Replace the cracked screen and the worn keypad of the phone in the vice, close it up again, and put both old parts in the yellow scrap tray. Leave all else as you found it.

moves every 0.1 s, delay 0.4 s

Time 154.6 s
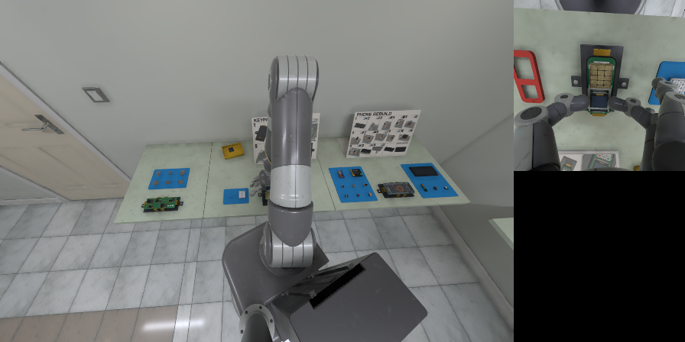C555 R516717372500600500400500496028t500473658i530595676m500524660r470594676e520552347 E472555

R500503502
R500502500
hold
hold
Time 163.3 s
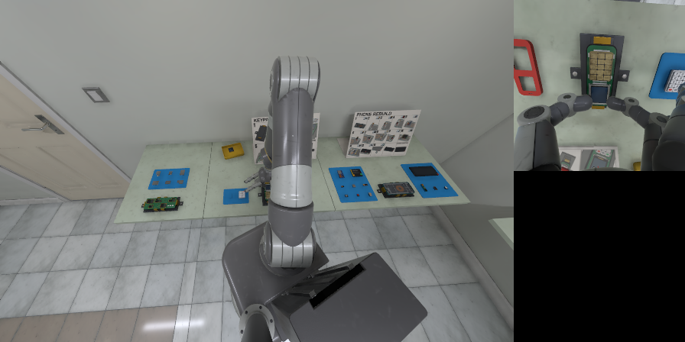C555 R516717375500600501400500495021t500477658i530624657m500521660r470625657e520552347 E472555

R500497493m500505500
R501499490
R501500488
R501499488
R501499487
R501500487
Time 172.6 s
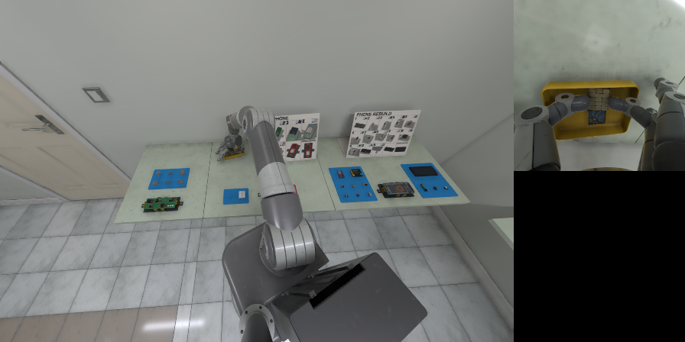C555 R457727446484599501406485471026t500474658i530598675m500524660r470598676e501602371 E472555

Rt500501499m500498499
R500502500t500499500m500501500
Rt500497500m500502500
Rm500503500
hold
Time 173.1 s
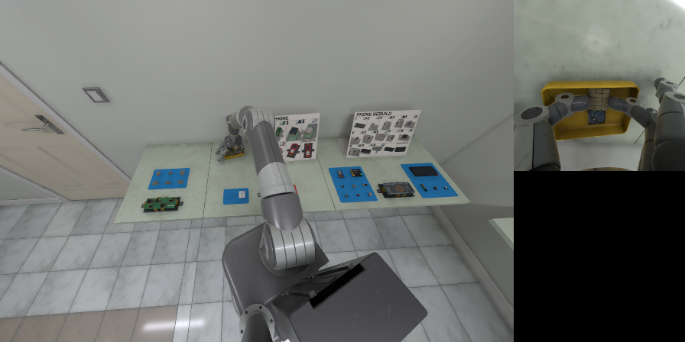C555 R457727446484599501406485470026t500474658i530598675m500524660r470598676e501602371 E472555

Rt500497501
hold
Rt500497501
Rt500499501i500509495r500509495
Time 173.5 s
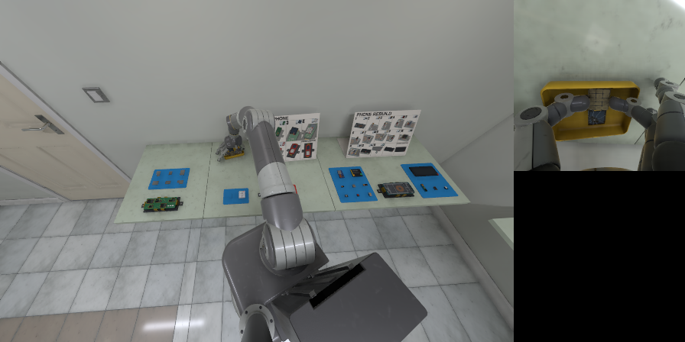C555 R457727446484599501406485470029t500473657i530598675m500525660r470598676e501602371 E472555

Ri500515491r500515491
Rt500501500i500514491
Ri500510493r500510493
hold
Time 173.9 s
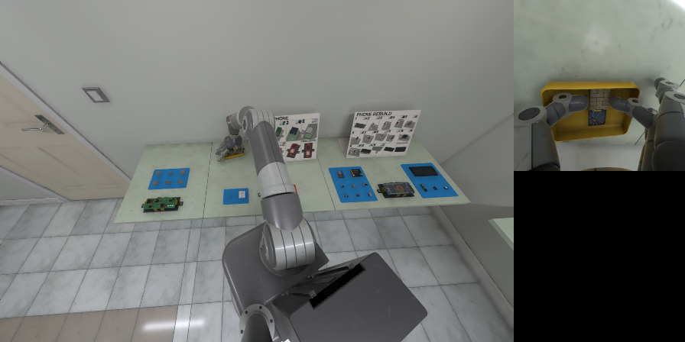C555 R457727446484599501406485470033t500470658i530598675m500527660r470598675e501602371 E472555

Ri500506496r500506495
R500499500i500507494r500508494
R500494500i500507494r500508494
R500487500i500505496r500506495
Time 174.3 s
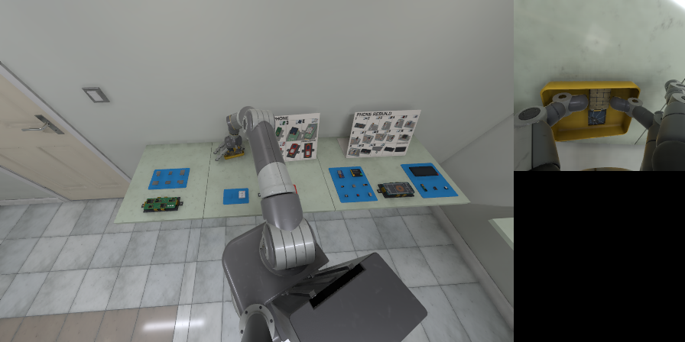C555 R457727446484599501406485470033t500471658i530613666m500527660r470613666e501602371 E472555

R500478499r500503497
R501473496i500506494r500502498
R503472487500501499500r500504496
R506476475499502498500i500505496
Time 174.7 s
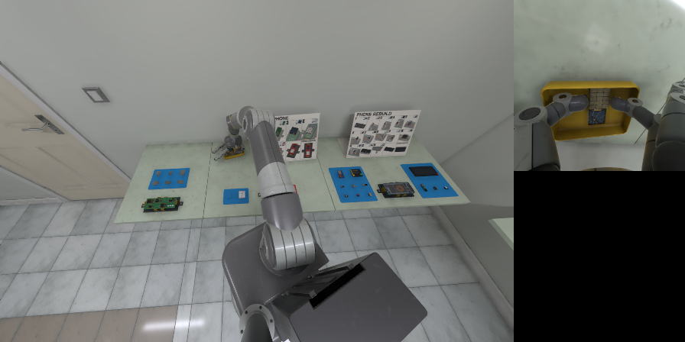C555 R457726446484599501406485470033t500471658i530618663m500527660r470622659e501600370 E472555

R509485463499504498500
R511494455499506497500i500505496
R513499451499506496500i500504496
R513500451499505496500i500502498
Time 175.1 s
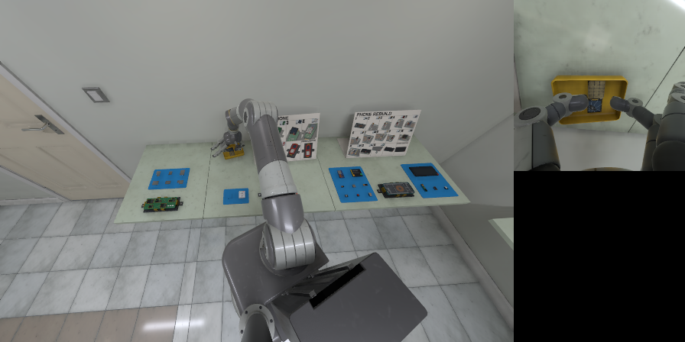C555 R458715442484599502406486471033t500471658i530620661m500527660r470621660e503586366 E472555

R513501451499505496500
R513501453498505496500
R511499453498505496500e489477481
R511497454499505496500
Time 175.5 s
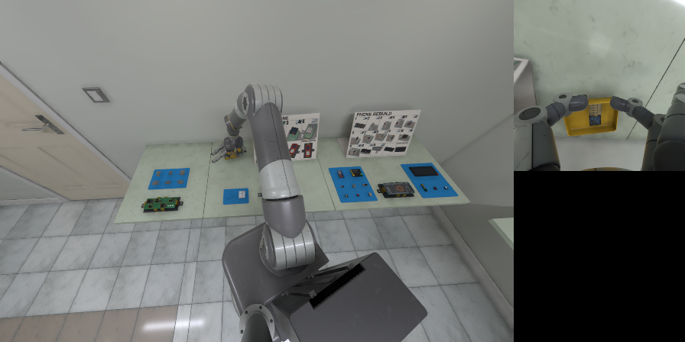C555 R462712425488599502403489478033t500471658i530624658m500527660r470622660e503573361 E472555

R511497454499505497500
R512499455499505497500
R513502455499505496500
R512505454499504496500
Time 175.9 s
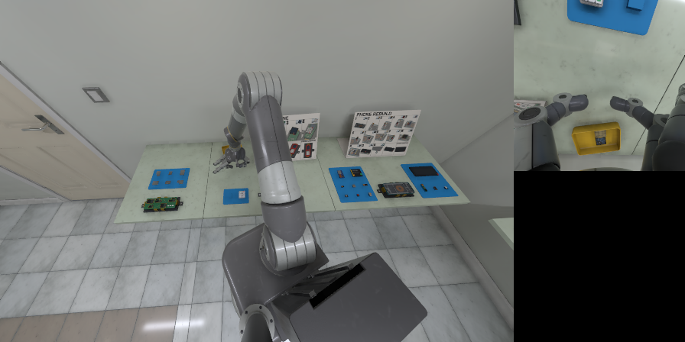C555 R469712401494600502401495486033t500471658i530625656m500527660r470622660e499559350 E472555

R511510458499503498500
R509515465
R507519477
R503520487
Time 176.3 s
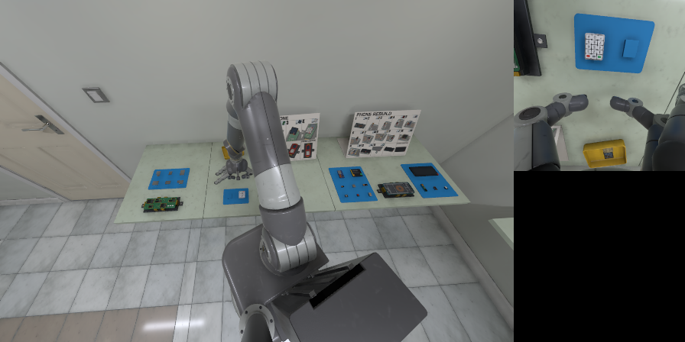C555 R474712381499600502400499494033t500471658i530625656m500527660r470622660e494552342 E472555

R500517495
R500512499
R500506500
R500501500
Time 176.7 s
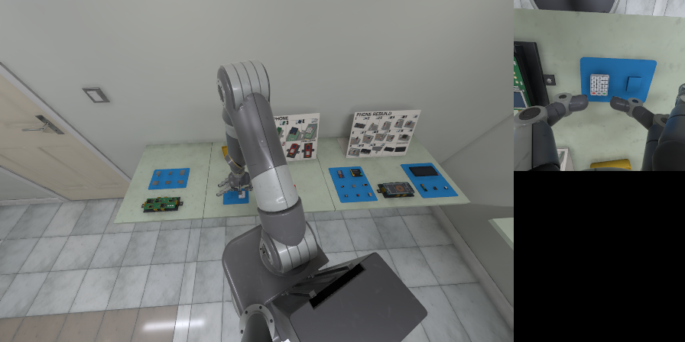C555 R477719368500600501400500496033t500471658i530625656m500527660r470622660e490555344 E472555

hold
hold
R500501501
R499502501
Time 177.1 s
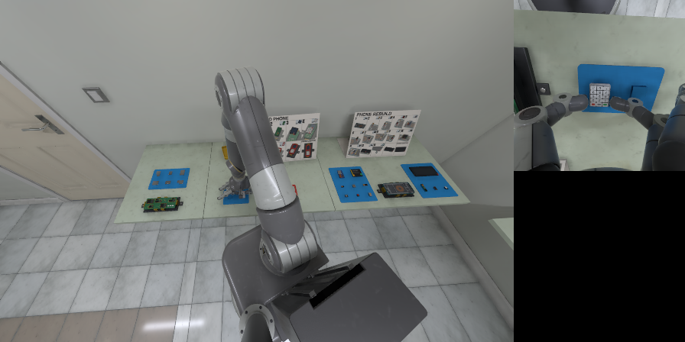C555 R478724367500600501400500496033t500471658i530625656m500527660r470622660e489558346 E472555

R499503501
R500503500
hold
R501502500
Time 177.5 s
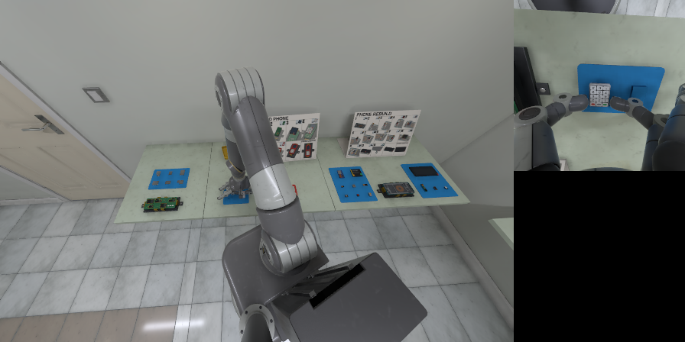C555 R477724367500600501400500496033t500471658i530625656m500527660r470622660e489558346 E472555

R501502500
R500503500
hold
R500502500
